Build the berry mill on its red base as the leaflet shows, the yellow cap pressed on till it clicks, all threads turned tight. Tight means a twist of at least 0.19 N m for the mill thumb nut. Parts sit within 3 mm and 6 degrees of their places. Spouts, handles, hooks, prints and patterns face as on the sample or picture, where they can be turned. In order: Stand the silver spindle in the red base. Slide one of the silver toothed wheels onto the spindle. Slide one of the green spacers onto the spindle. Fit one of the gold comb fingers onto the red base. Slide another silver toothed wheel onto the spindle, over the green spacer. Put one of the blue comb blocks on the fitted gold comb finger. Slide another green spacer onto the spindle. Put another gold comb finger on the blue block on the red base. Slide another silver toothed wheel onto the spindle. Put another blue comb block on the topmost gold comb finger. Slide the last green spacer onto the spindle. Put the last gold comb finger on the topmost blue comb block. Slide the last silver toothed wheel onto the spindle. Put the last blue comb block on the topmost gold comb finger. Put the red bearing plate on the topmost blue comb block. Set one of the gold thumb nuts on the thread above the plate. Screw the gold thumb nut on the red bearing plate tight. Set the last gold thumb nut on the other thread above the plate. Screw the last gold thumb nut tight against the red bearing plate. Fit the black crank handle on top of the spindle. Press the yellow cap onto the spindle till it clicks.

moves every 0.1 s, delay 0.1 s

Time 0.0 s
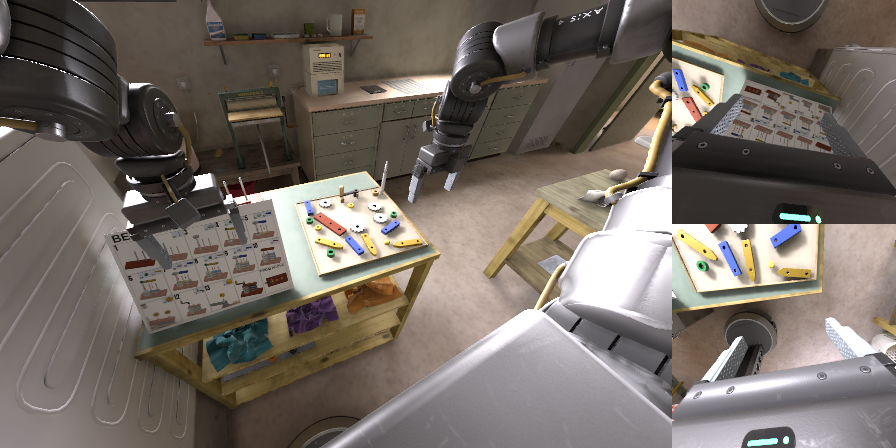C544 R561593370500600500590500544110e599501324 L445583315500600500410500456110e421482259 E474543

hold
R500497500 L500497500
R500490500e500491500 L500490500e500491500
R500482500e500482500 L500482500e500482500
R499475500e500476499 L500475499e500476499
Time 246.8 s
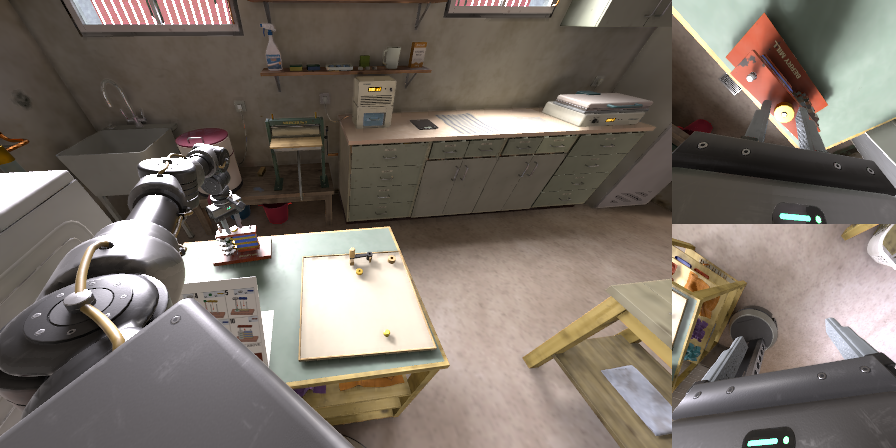C542 R653593242500600500582500442110e631501187 L403657414500600500435500424036e413571357 E535541

L500500500500500500464
hold
hold
hold
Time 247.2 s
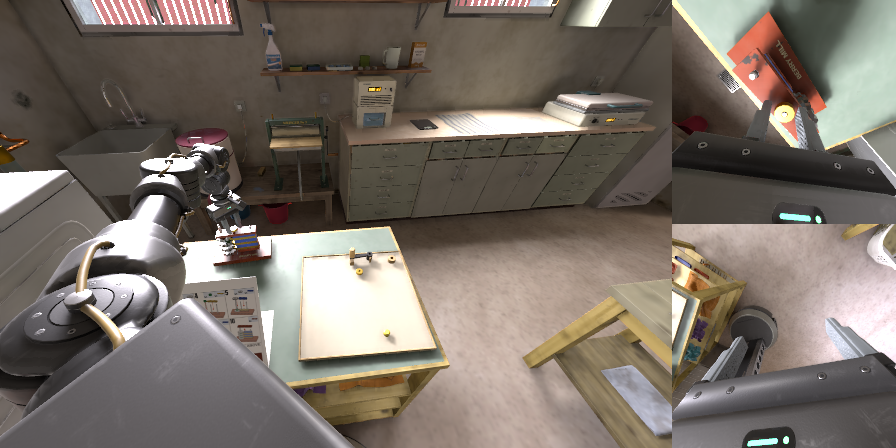C542 R653593242500600500582500442110e630501187 L403657414500600500437500422027e413571357 E535541

L501499500500504500500
L501499500500523500500
L501499500500544500500
L500499500500554500500
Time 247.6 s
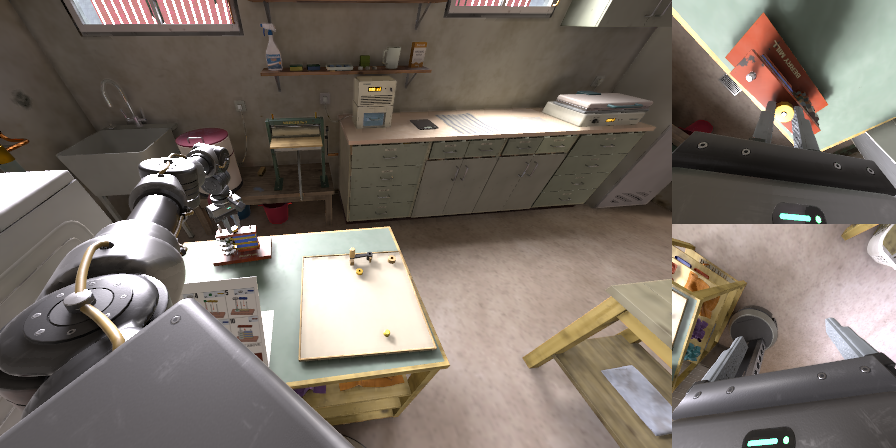C542 R653593242500600500582500442110e631501187 L403657414500600500433499426024e413571357 E535541

L500499500500557500500
L500499500500557500500
L501499500500556500500
L501499500500556500500e496491499
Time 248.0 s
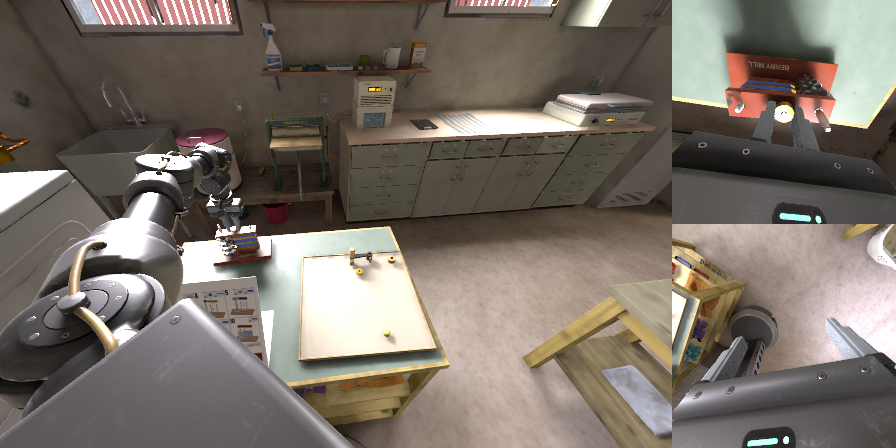C542 R653593242500600500582500442110e630501187 L403657414499600500400499505024e411569356 E535541

L500499500500557500500
L500499500500557500500
L500499500500556500500
L500499500500555500500
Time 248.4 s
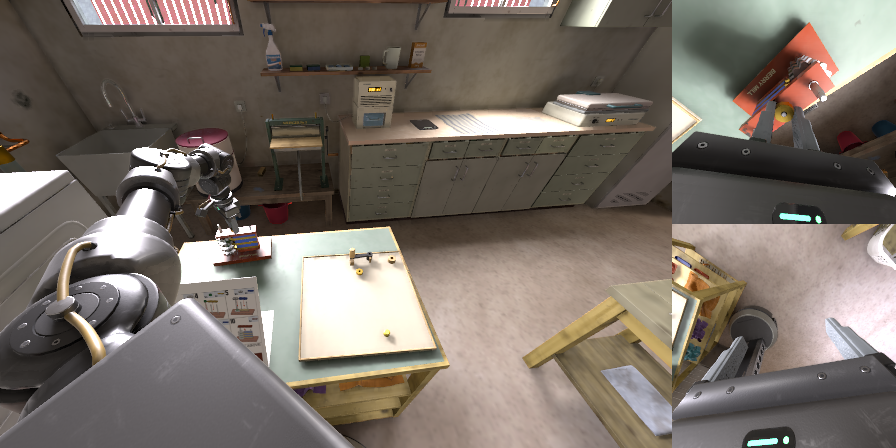C542 R653593242500600500582500442110e631501187 L403657414500600500436499577024e409566356 E535541

L500499500500556500500
L500499500500557500500
L500499500500556500500e501502501
L500499500500556500500
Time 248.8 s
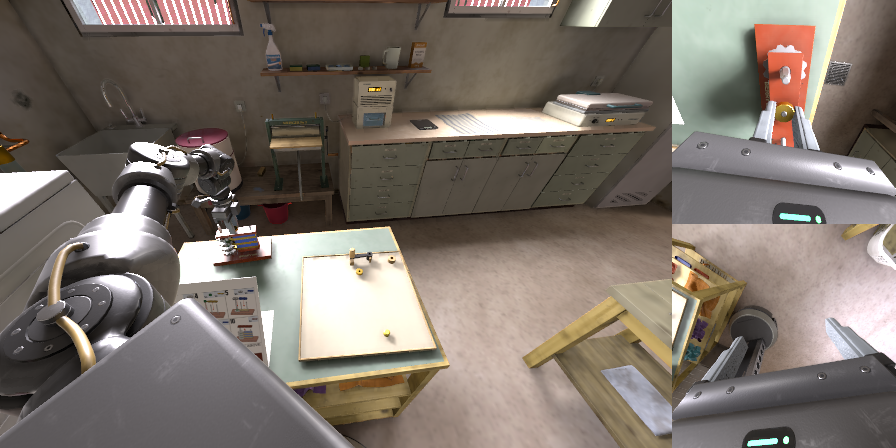C542 R653593242500600500582500442110e631501187 L403657414500600500512500599024e409564356 E535541

L500499500500556500500
L500499500500556500500e502501501
L500499500500557500500
L500499501500556500500e502501501
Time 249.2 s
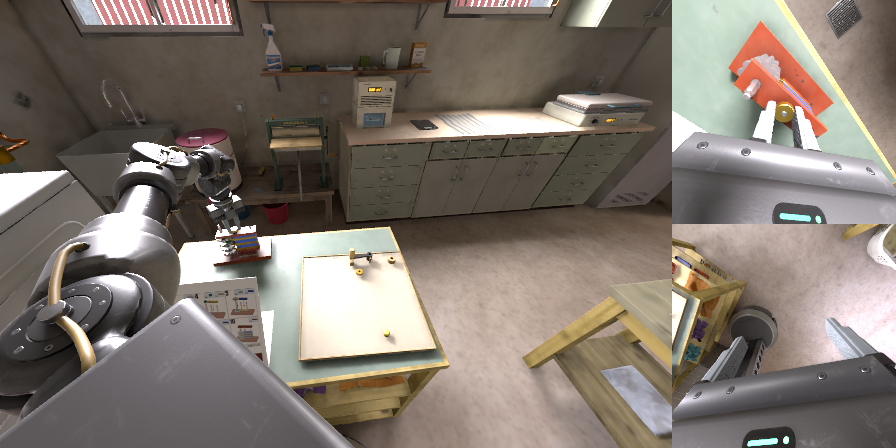C542 R653593242500600500582500442110e631502187 L403658414500600500581500559024e409565356 E535541

L500499501500556500500
L500499501500557500500e502500501
L500499500500556500500e501501500
L500499500500556500500
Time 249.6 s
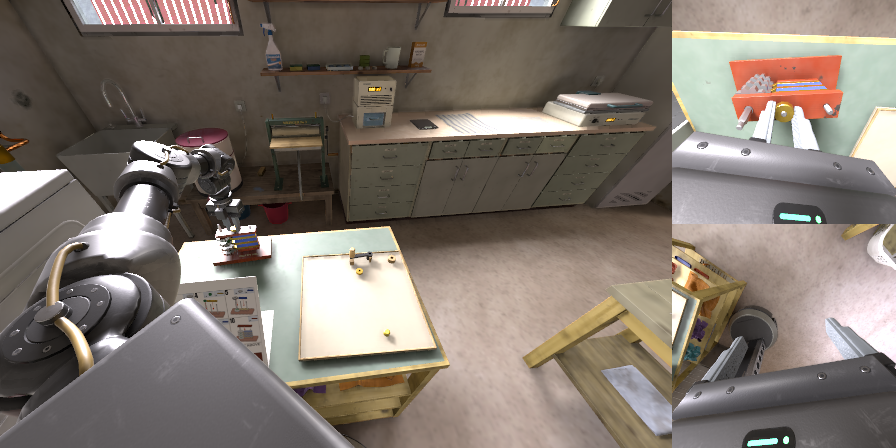C542 R653593242500600500582500442110e630501187 L403657414500600500600500491024e410564357 E535541

L500499500500557500500e501501500
L501499500500556500500
L501499500500556500500
L501499500500557500500
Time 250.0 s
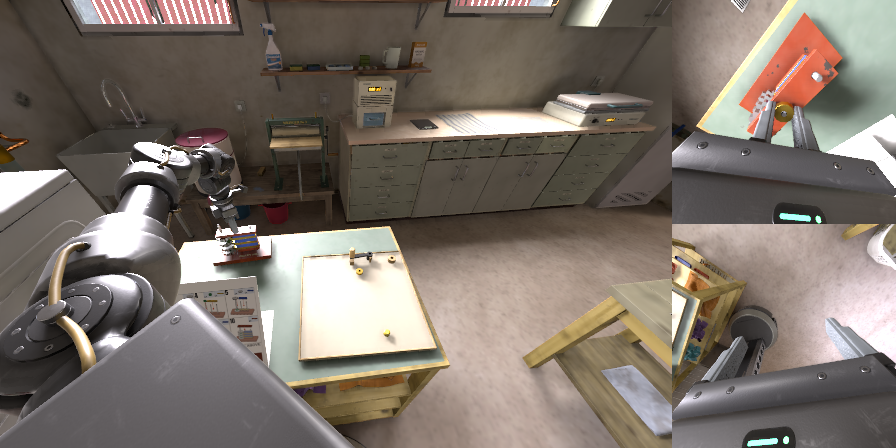C542 R653593242500600500582500442110e631501187 L403657414500600500553500415024e410564356 E535541

L501499500500553500500
L500500500500488500500
hold
hold
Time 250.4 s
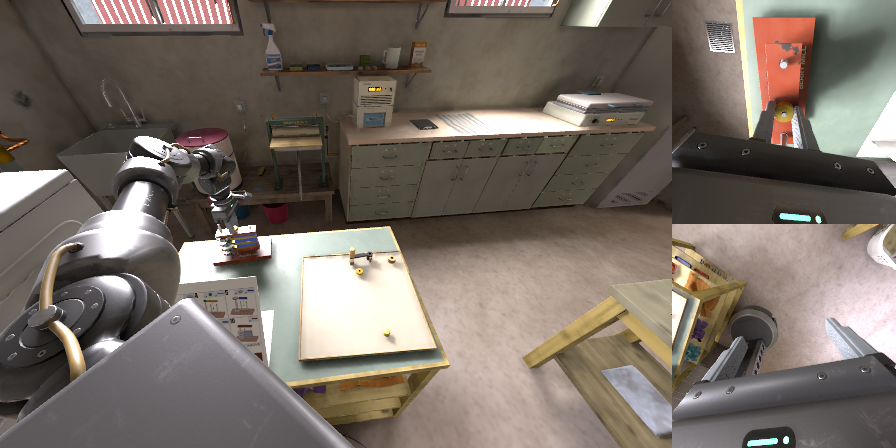C542 R653593242500600500582500442110e630501187 L403657414500600500509500400024e410562357 E535541

hold
hold
L501500500500507500500
L501500500500513500500
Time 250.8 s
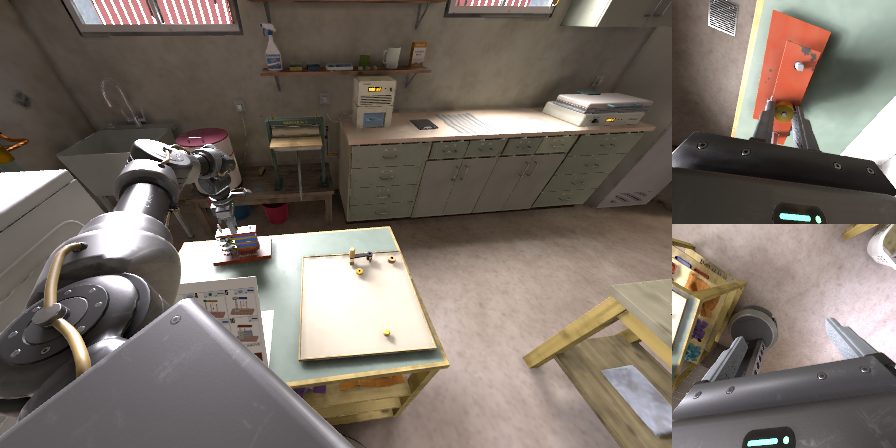C542 R653593242500600500582500442110e630501187 L403657414500600500524500403024e410563357 E535541

L501500500500511500500
hold
hold
L500500500500501500511
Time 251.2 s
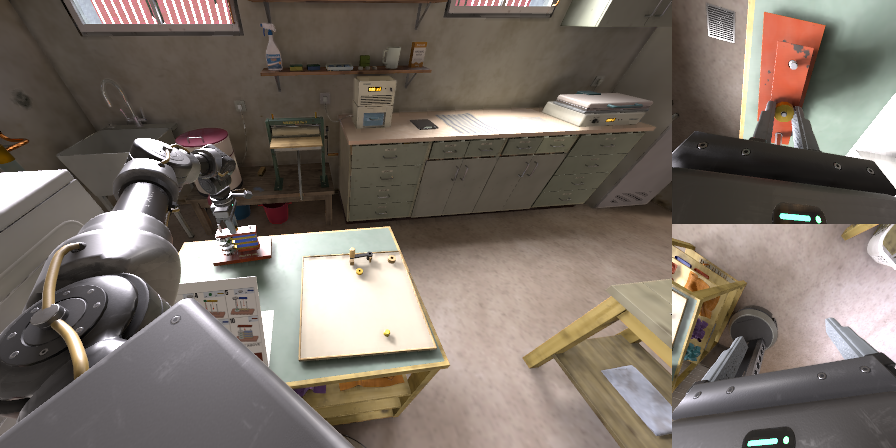C542 R653593242500600500582500442110e631501187 L403657414500600500513500401024e410563357 E535541

hold
hold
hold
hold
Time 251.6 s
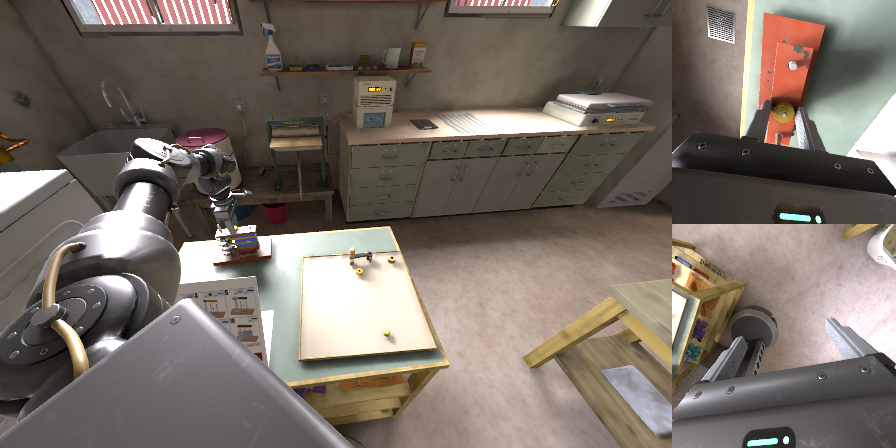C542 R653593242500600500582500442110e630501187 L403657414500600500512500401035e410563357 E535541

hold
hold
L500491499
L502482499
L511481497500499500500
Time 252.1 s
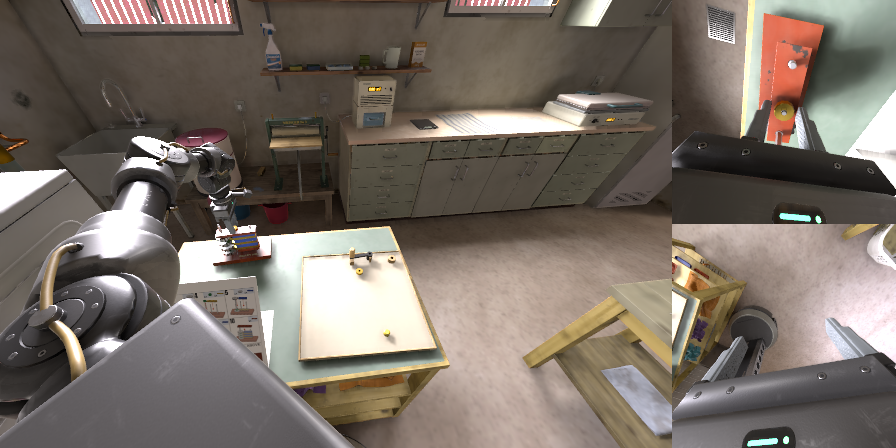C542 R653593242500600500582500442110e630501187 L403656414500600500512500401035e409562356 E535541

L522486495500497500500
L537493492500494500500
L549500489500492500500
L555504487500490500500
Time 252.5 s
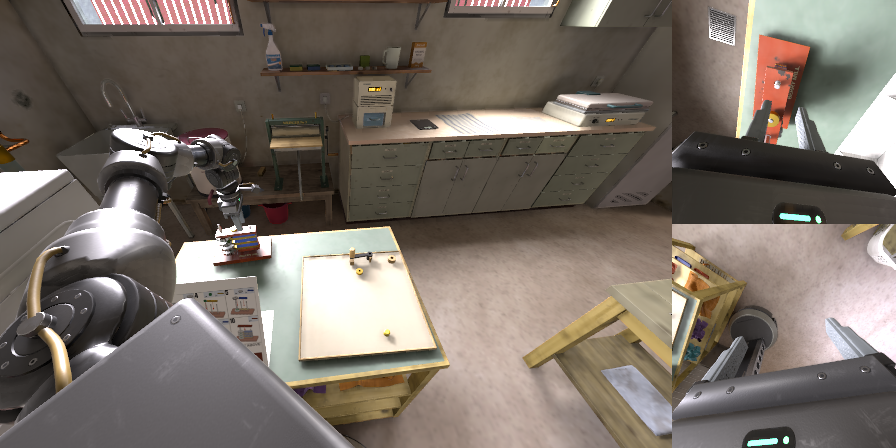C542 R653593242500600500582500442110e631501187 L412650412500600500516500401035e407557355 E535541

L556506487499490500504
L557507487499489499500
L556508487500489499500
L555509487500488500500
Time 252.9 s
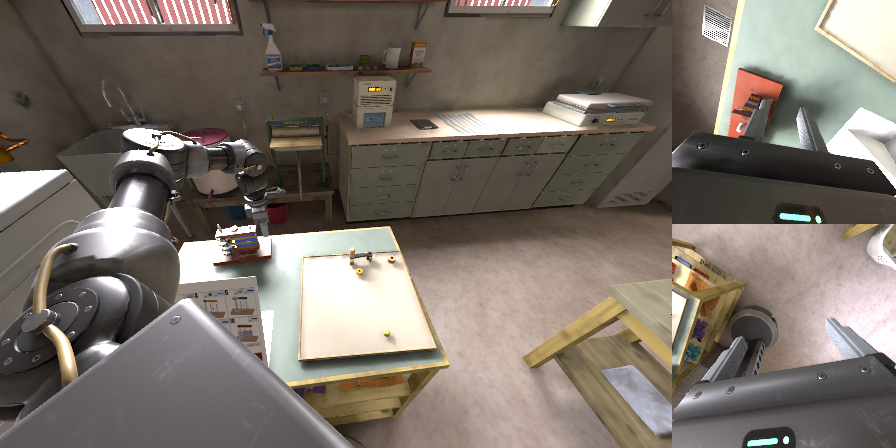C542 R653593242500600500582500442110e630501187 L438653406500600500533500405039e411557357 E535541

L554510487500488500500
L555511487500488499500
L555512487500488499500
L556512487500488500500
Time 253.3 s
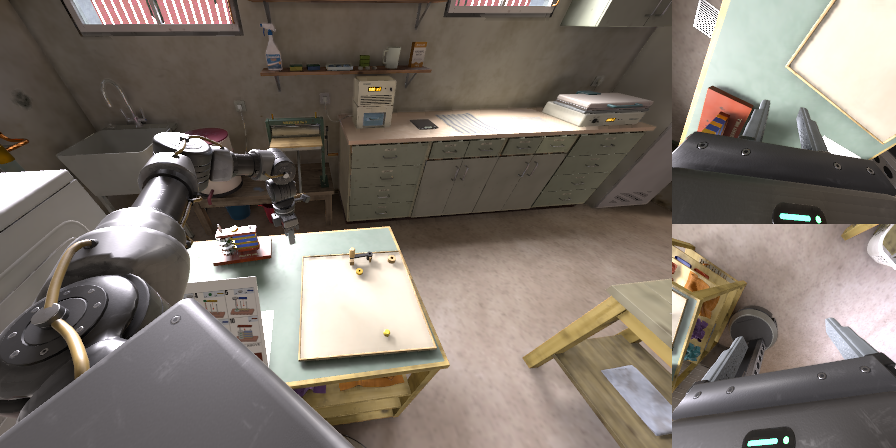C542 R653593242500600500582500442110e630501187 L462657400500600500548500413039e421561361 E535541

L556512487500488500500
L555512488500488500500
L554513488500488500500
L554513487500488500500
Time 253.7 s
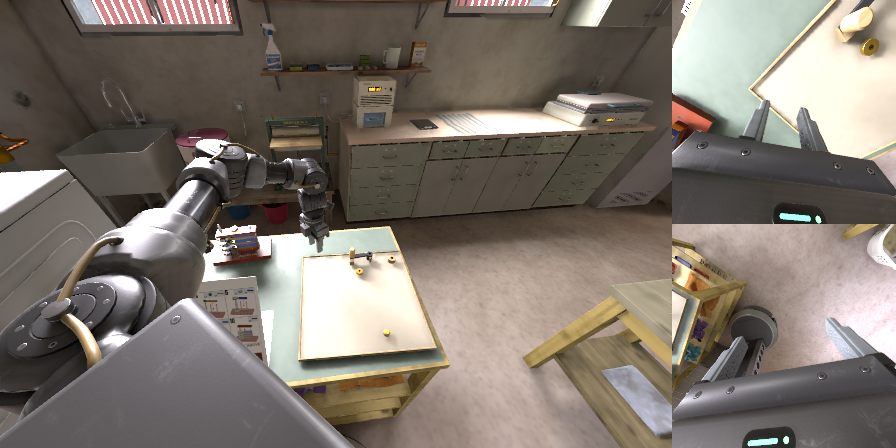C542 R653593242500600500582500442110e630501187 L482662395500600500561500421039e438566364 E535541

L554514487500489499500
L553515488500490499500
L552516488501490500500
L546516489501492500500
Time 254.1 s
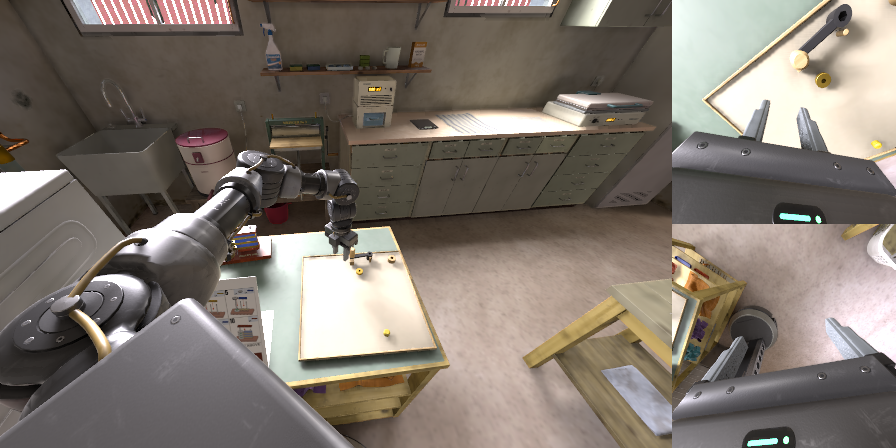C542 R653593242500600500582500442110e630501187 L508669389500600499575500434039e457572364 E535541

L538515491500494500500
L525513495500496500500
L515511497500497500500
L506507499
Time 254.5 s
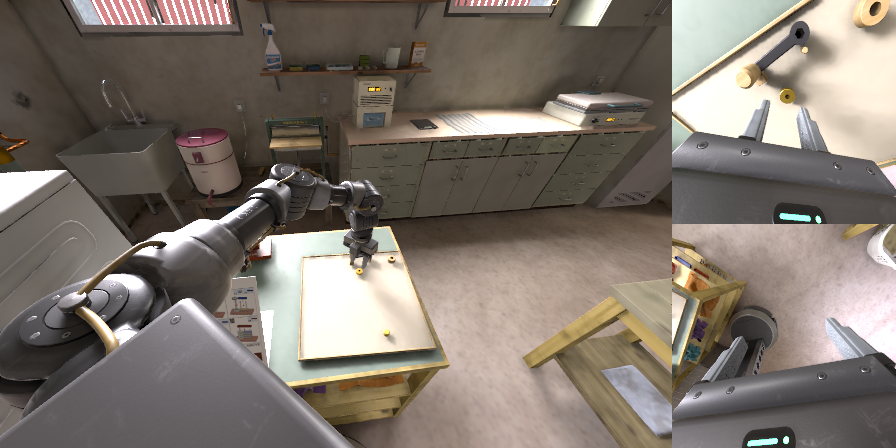C542 R653593242500600500582500442110e630501187 L522675386500600500580500440039e474578360 E535541

L502502499
hold
hold
L500508501
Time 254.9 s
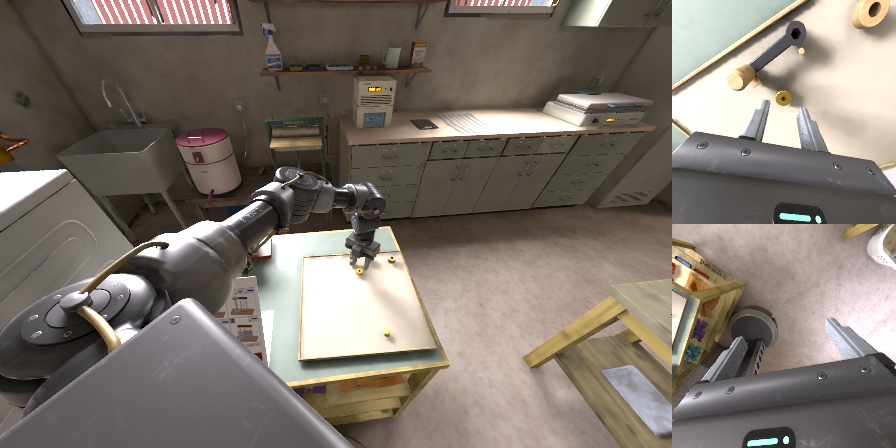C542 R653593242500600500582500442110e630501187 L523676386500600500581500441039e476579359 E535541

L500516501
L500521500
L500521500
L500517500
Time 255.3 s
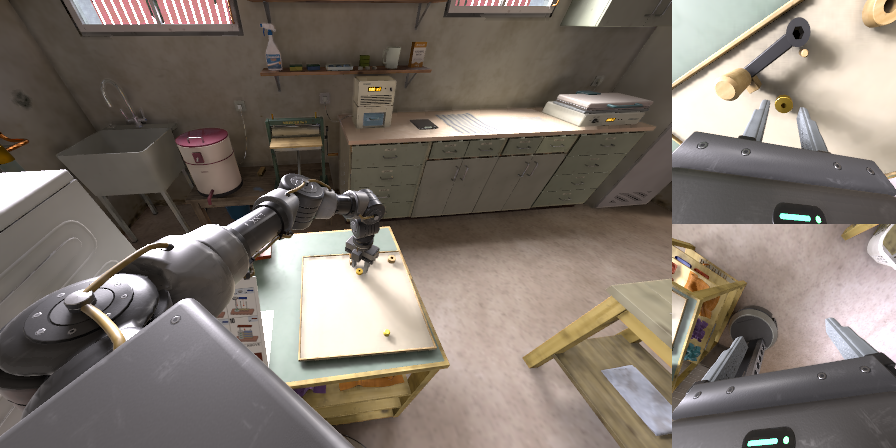C542 R653593242500600500582500442110e630501187 L523683386500600499581500441039e478583358 E535541

L500513500
L500506500501500499500
hold
hold
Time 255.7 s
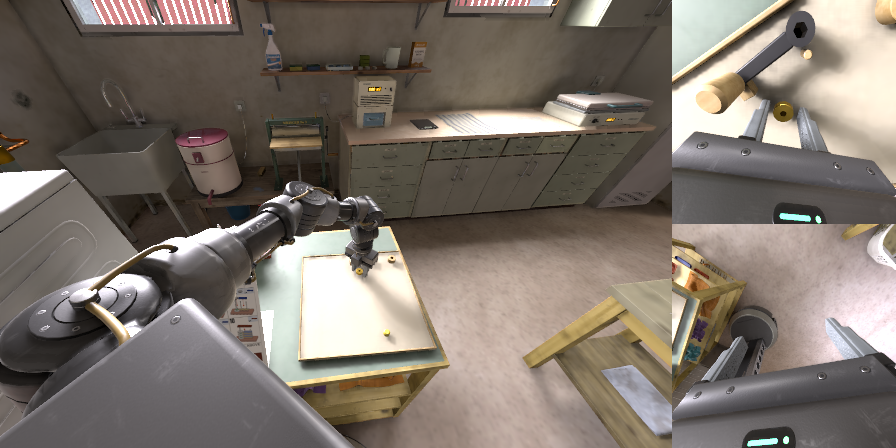C542 R653593242500600500582500442110e630501187 L523687386500600500581500441039e480587356 E535541

L500500500500500500461
hold
hold
hold
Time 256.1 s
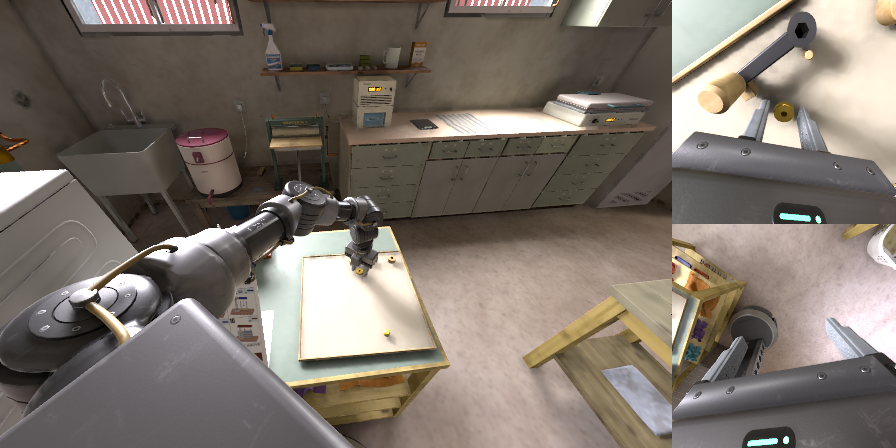C542 R653593242500600500582500442110e630501187 L523687386500600500581500441039e479587356 E535541

hold
hold
hold
hold
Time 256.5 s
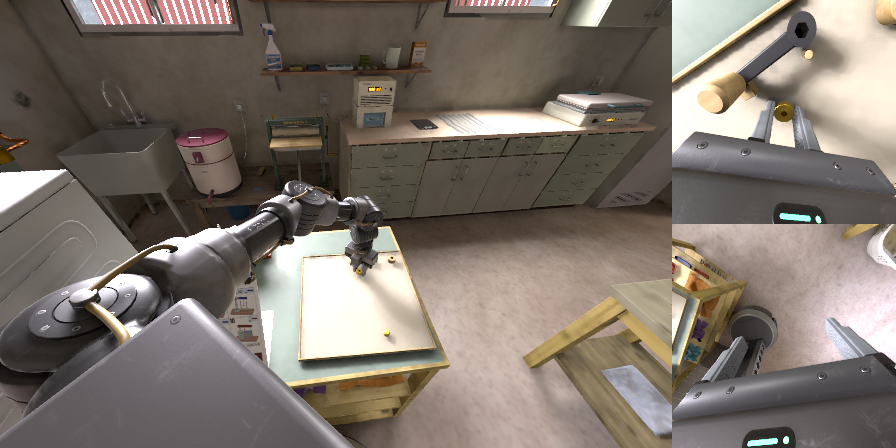C542 R653593242500600500582500442110e630501187 L523687386500600500581500441026e480587356 E535541

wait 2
L500491500
L498482500
L489476503500497500500
L478476506500493500500
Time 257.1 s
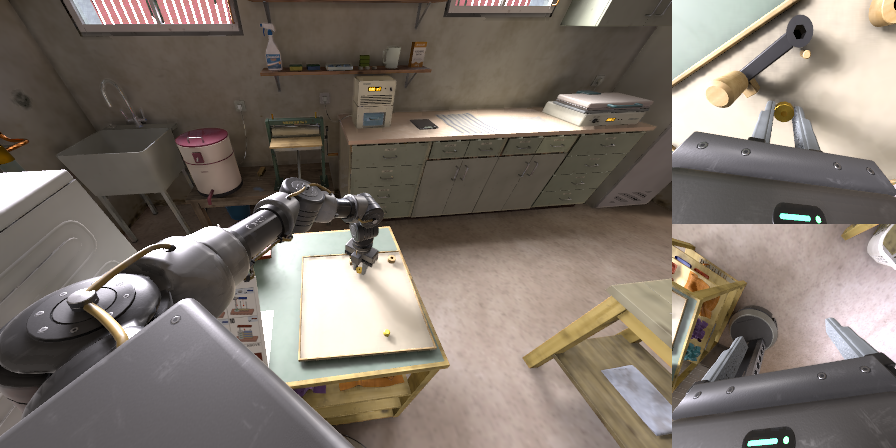C542 R653593242500600500582500442110e630501187 L523685386500600500581500441026e478584357 E535541

L466476510499490500500
L456476513499488500500
L451478514500487500500
L451480513500486500500
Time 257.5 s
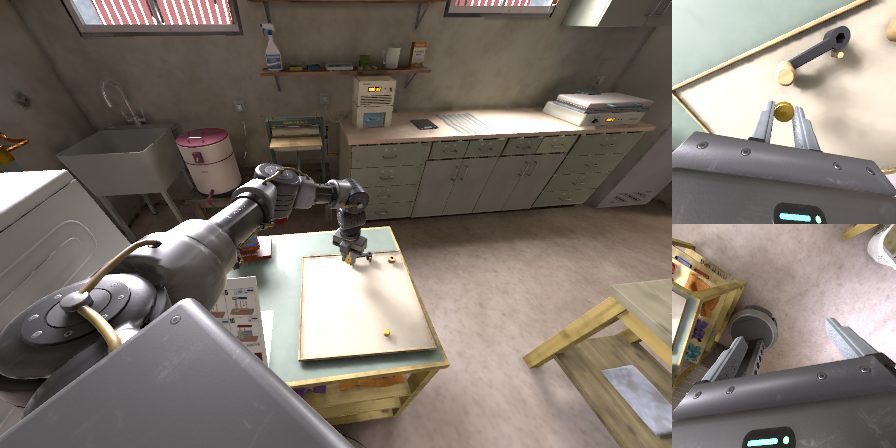C542 R653593242500600500582500442110e630501187 L512675389500600500587500450026e462578363 E535541

L452481513500485500500e457486503
L451482514500485500500e460485502
L451483514500484500500
L450483514500484500500
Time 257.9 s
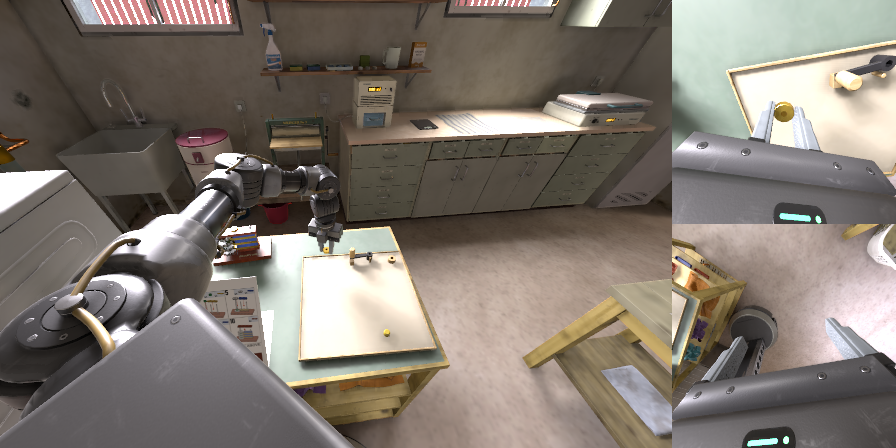C542 R653593242500600500582500442110e630501187 L489666396500600501596500472026e444572364 E535541

L450484514500484500500
L450484514500484500500
L450485514500484500500e470488494
L450485514500484501500e474485493
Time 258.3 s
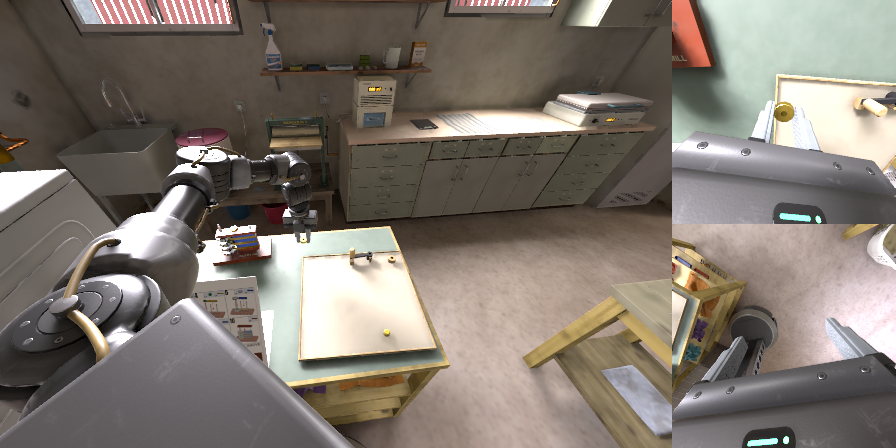C542 R653593242500600500582500442110e631501187 L468659402501600501600499495026e428568362 E535541

L449486514500484501500e476487492
L449486514500484500500
L449487515500485500500
L450489514500486500500
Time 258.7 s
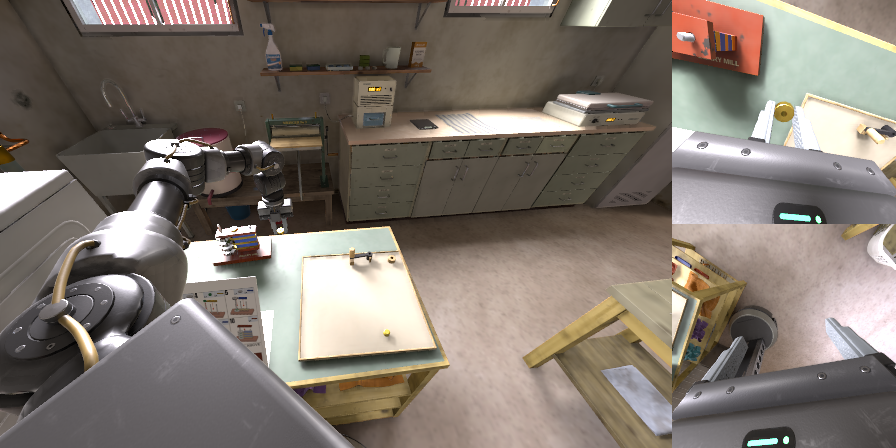C542 R653593242500600500582500442110e630501187 L447653408500600501598500519026e416563359 E535541

L450490514500487501500e491492497
L453492513500488501500e496493499
L461494512501491500500
L471500509501493500500
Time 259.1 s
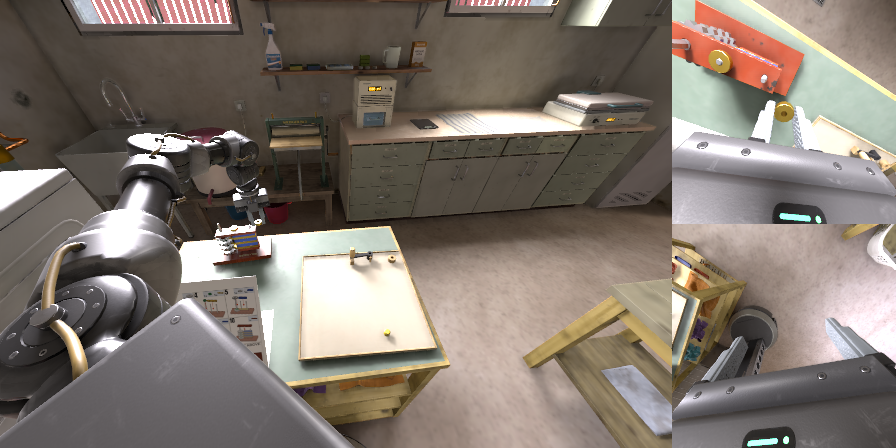C542 R653592242500600500582500442110e630501187 L426648414500600500593500538026e412560358 E535541

L482506505
L493509502500498501500
L498507501
L500503500
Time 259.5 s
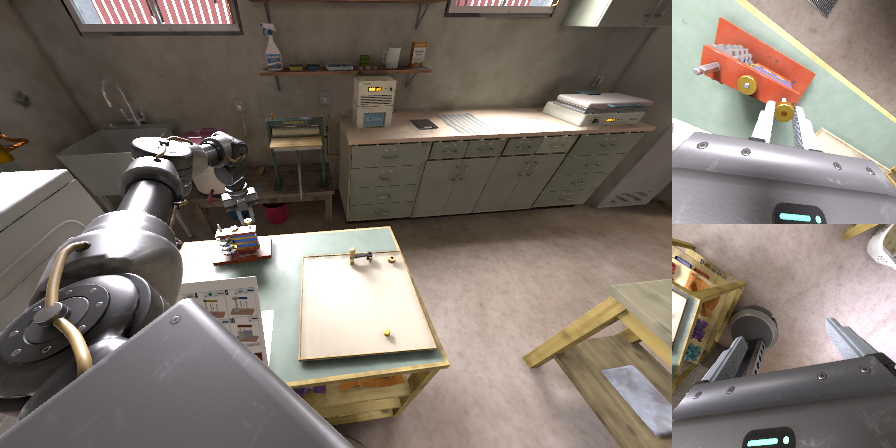C542 R653593242500600500582500442110e631501187 L417650417500600501590500544026e413562358 E535541

hold
hold
hold
L500500500
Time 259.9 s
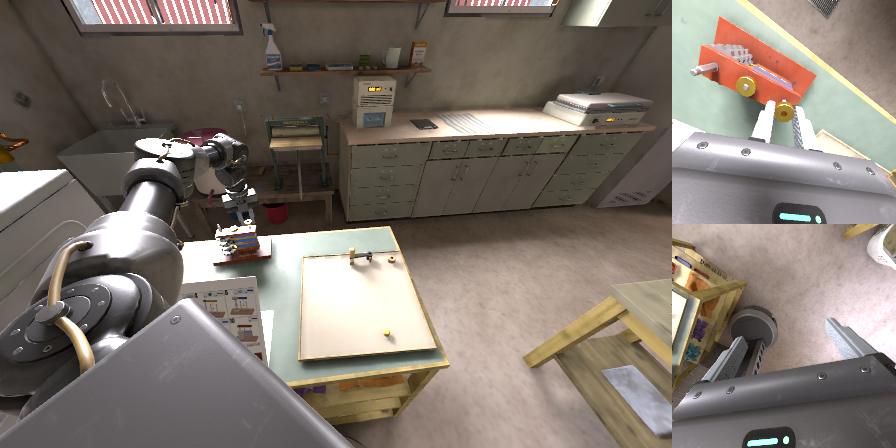C542 R653593242500600500582500442110e630501187 L417651417499600501590500544026e413562358 E535541

L501501500
hold
L500502500
L500503500
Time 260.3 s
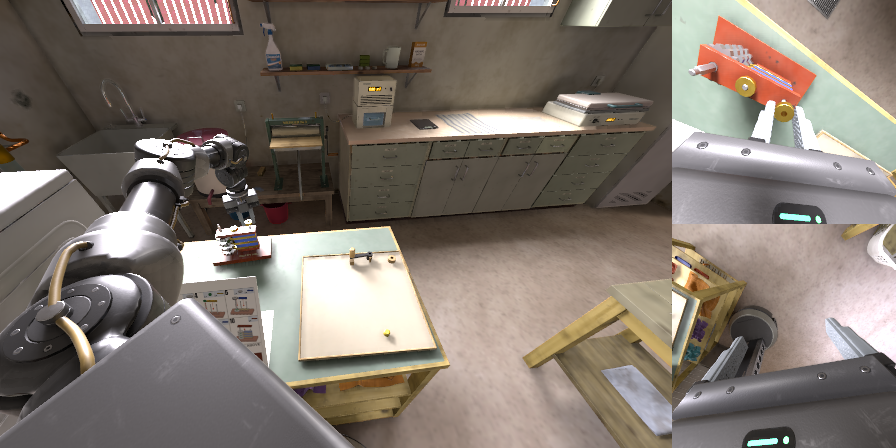C542 R653593242500600500582500442110e630501187 L417651417500600501590500544026e413563358 E535541

L500505499
L500505499
L500506500
L500505500
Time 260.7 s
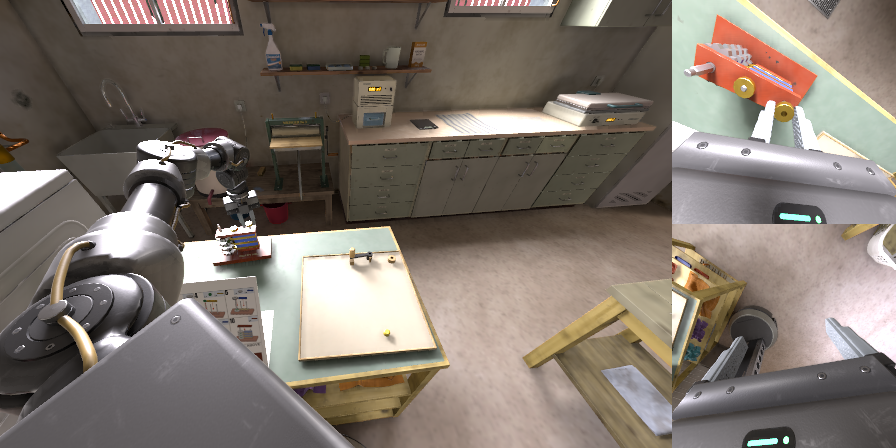C542 R653593242500600500582500442110e630501187 L417653417499600501590500544026e414564358 E535541

L500505500
L500504500
hold
hold
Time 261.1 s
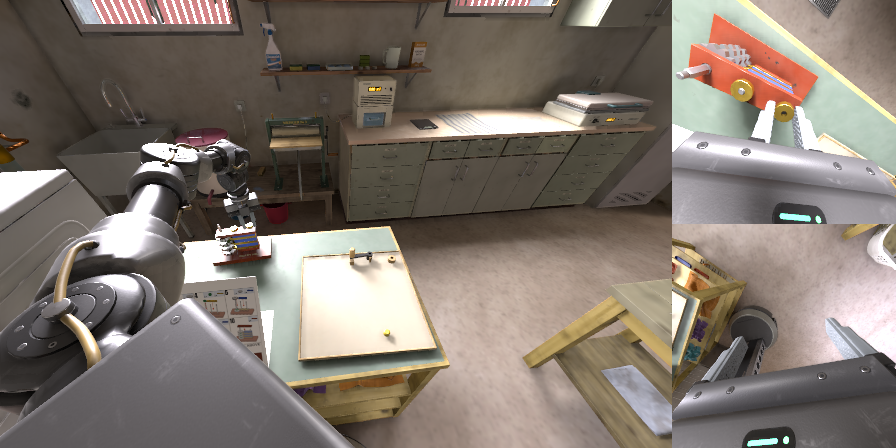C542 R653593242500600500582500442110e630501187 L417656417500600501590500544026e415565358 E535541

L500500500500520500500
L500500500500540500500
L500500500500548500500
L500500500500548500500
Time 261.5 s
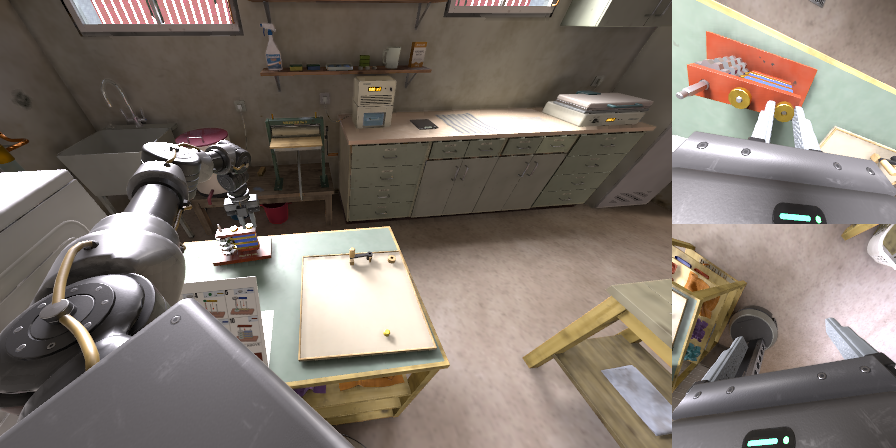C542 R653593242500600500582500442110e630501187 L417656417500600501599500517026e415564359 E535541

L500500500500549500500
L500500500500548500500
L500500500500548500500e501500501
L500500500500549500500
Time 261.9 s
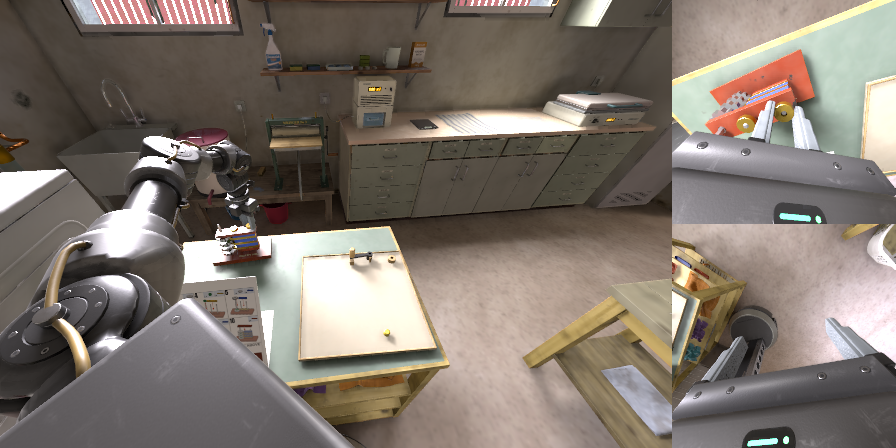C542 R653593242500600500582500442110e630501187 L417656417501600501587500450026e415562359 E535541

L500500500500549500500e501502501
L500500500500548500500
L500500500500548500500
L500500500500545500500
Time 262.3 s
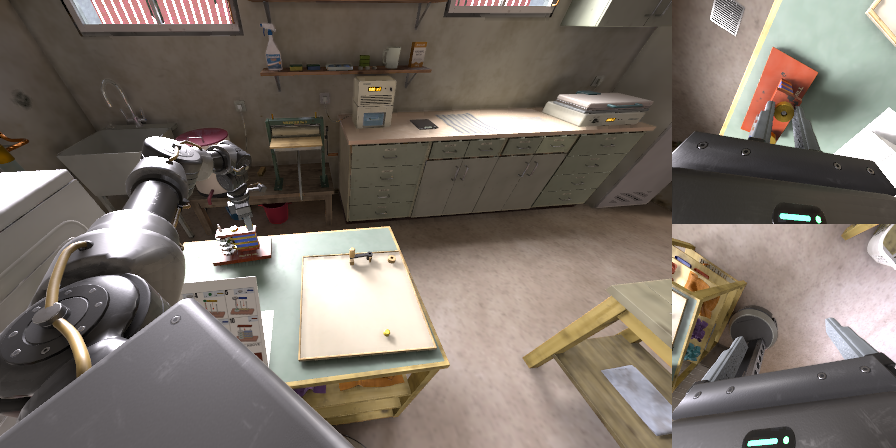C542 R653593242500600500582500442110e630501187 L417656417501600500541500409026e415562359 E535541

L500500500500529500500
hold
L500500500500502500500
hold
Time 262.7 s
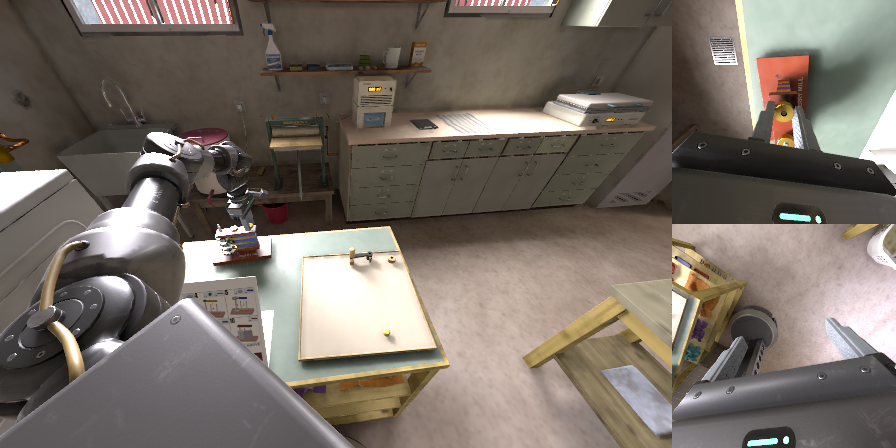C542 R653593242500600500582500442110e630501187 L417656417501600500490500400026e416561359 E535541

hold
L500500500500500501510
L500500500500496501500
L500500500500477501500
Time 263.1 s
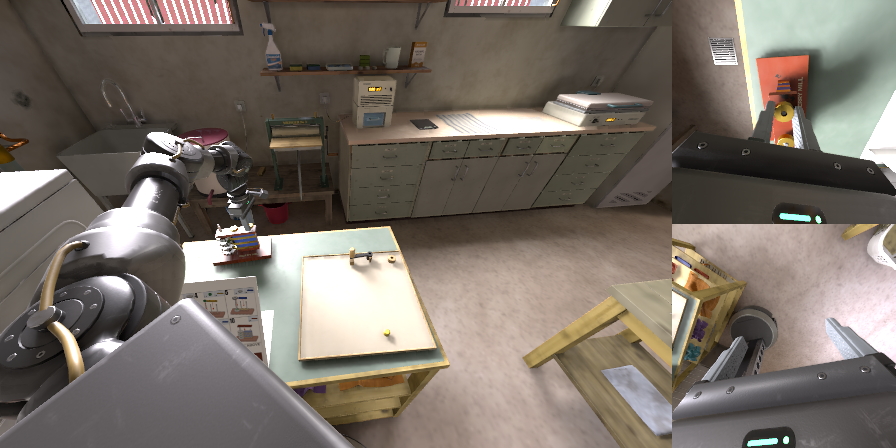C542 R653593242500600500582500442110e630501187 L417656417501600500490500401026e416561359 E535541

L500500500500457500500
L500500500500447500500
L499500500500445500500
L499500500500445500500
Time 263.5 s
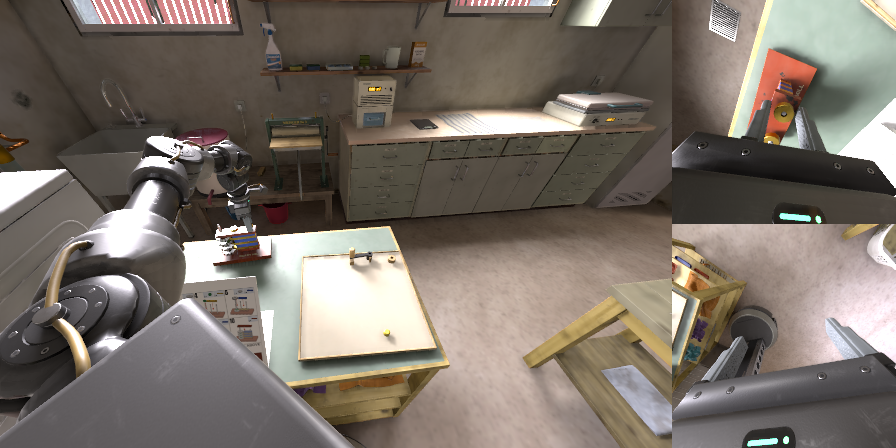C542 R653593242500600500582500442110e630501187 L417656417500600500540500408036e416563359 E535541

L499500500500444500500
L500500500500445500500
L500499500500446500500
L500499500500445500500
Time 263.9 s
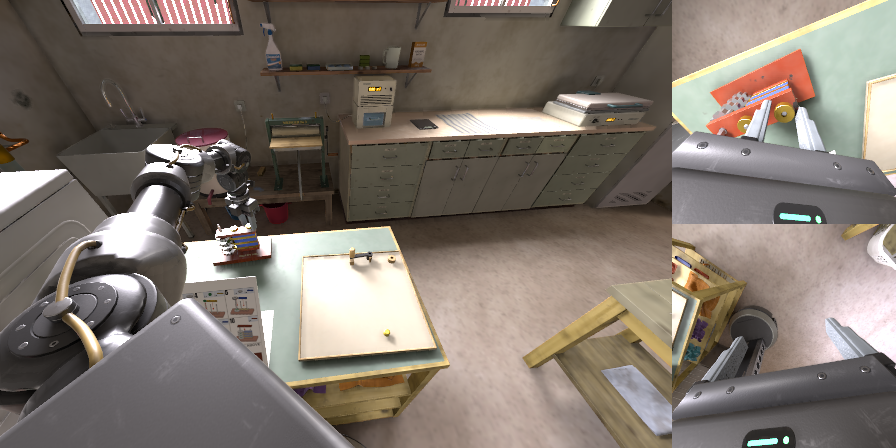C542 R653593242500600500582500442110e630501187 L417656417500600500594500465036e416566359 E535541

L500500499500445500500
L500500499500445500500
L500500500500445500500e501502500
L500500500500445500500
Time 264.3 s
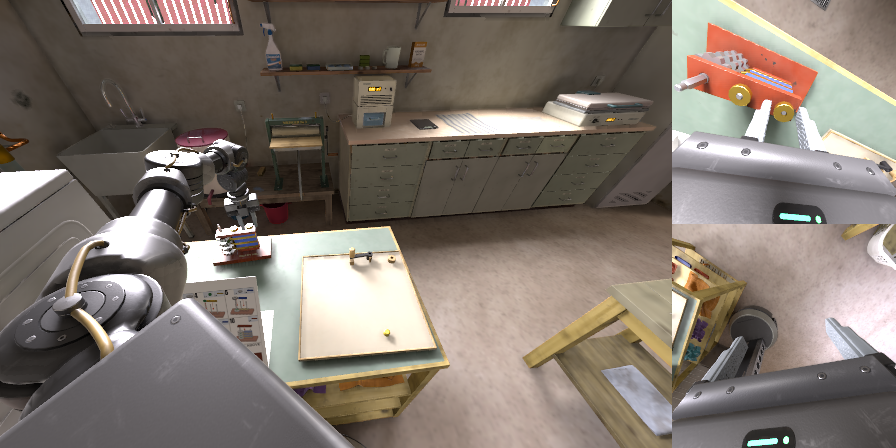C542 R653593242500600500582500442110e630501187 L417656417500600501590500543036e416569359 E535541

L501500500500445500500e501498501
L500500500500445500500
L500499500500445500500e501499501
L500500499500444500500
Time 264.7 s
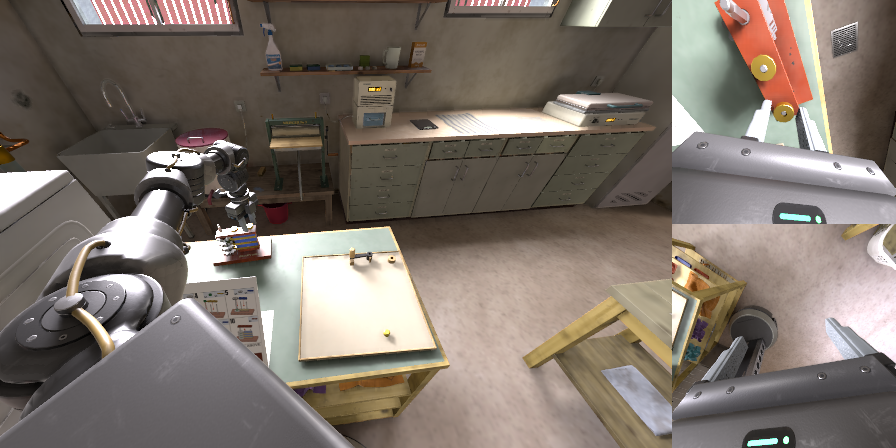C542 R653593242500600500582500442110e630501187 L417656417500600501532500595036e416569359 E535541

L500500500500446500500e501499500
L500500500500445500500
L500499500500445500500e501498500
L500500499500444500500
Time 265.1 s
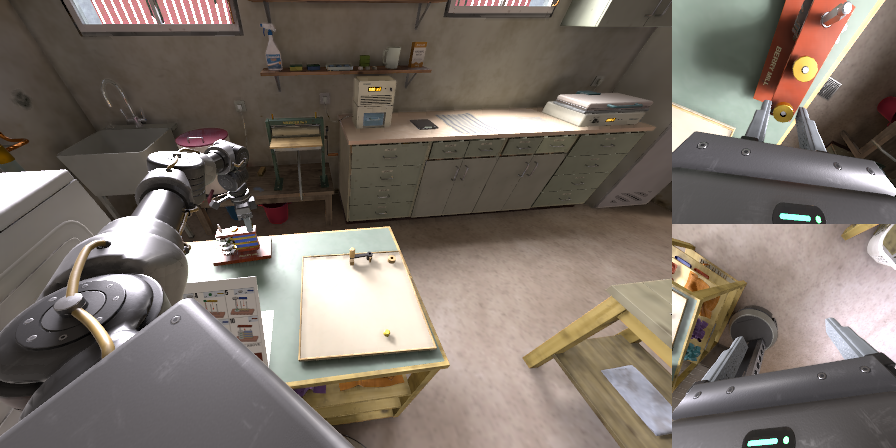C542 R653593242500600500582500442110e631501187 L417656417499600500454500589036e417569359 E535541

L500500500500445500500e502500500
L500500499500445500500
L500499500500445500500e501498500
L500500500500444500500
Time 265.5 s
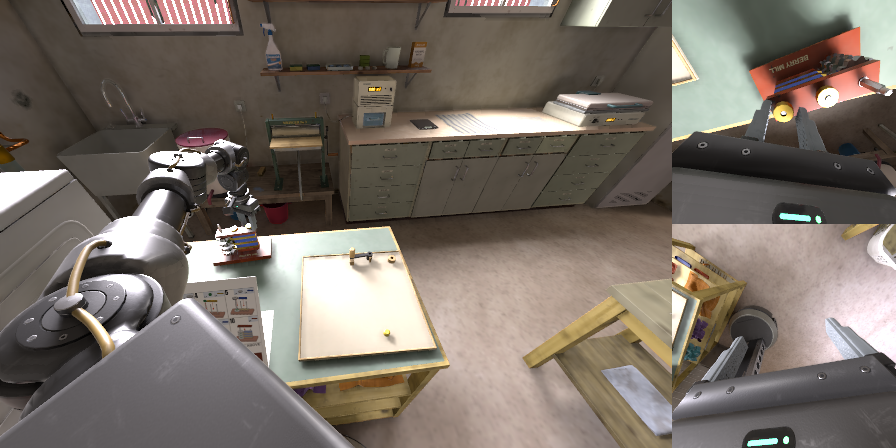C542 R653593242500600500582500442110e630501187 L417656417499600500404499528036e417569359 E535541

L501500500500444500500e501498500
L500501499500445500500
L500499500500449500500
L499500500500467500500
